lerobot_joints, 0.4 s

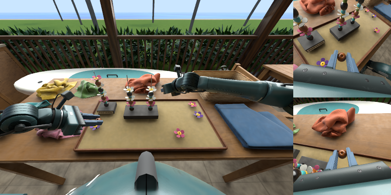R joints 88 43 -96 106 -132 51 57, 583 -112 134, 68 28 -68, 38 -92 0, 27. L joints 95 91 -107 140 -98 35 -2, 367 210 131, 46 -56 -68, -77 -64 0, 27. Torso joints 347. Base. Head 0 41. Camera 113 0 483, 75 0 -66, 0 -100 0
{"right_j1.pos": 87.7, "right_j2.pos": 43.3, "right_j3.pos": -95.8, "right_j4.pos": 106.1, "right_j5.pos": -131.8, "right_j6.pos": 51.0, "right_j7.pos": 56.5, "right_grip.pos": 24, "left_j1.pos": 94.7, "left_j2.pos": 91.3, "left_j3.pos": -107.0, "left_j4.pos": 140.0, "left_j5.pos": -98.2, "left_j6.pos": 35.4, "left_j7.pos": -1.5, "left_grip.pos": 25, "t1.pos": 347.3, "forward.pos": 0.0, "left.pos": 0.0, "turn_left.pos": 0.0, "pan.pos": -0.1, "tilt.pos": 41.3}

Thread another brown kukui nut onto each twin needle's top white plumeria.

{"right_j1.pos": 97.7, "right_j2.pos": 44.3, "right_j3.pos": -93.6, "right_j4.pos": 108.0, "right_j5.pos": -114.8, "right_j6.pos": 52.1, "right_j7.pos": 43.7, "right_grip.pos": 22, "left_j1.pos": 105.0, "left_j2.pos": 78.4, "left_j3.pos": -98.9, "left_j4.pos": 137.4, "left_j5.pos": -97.3, "left_j6.pos": 46.3, "left_j7.pos": 19.0, "left_grip.pos": 22, "t1.pos": 348.3, "forward.pos": -0.1, "left.pos": 0.0, "turn_left.pos": 0.0, "pan.pos": -0.1, "tilt.pos": 41.3}
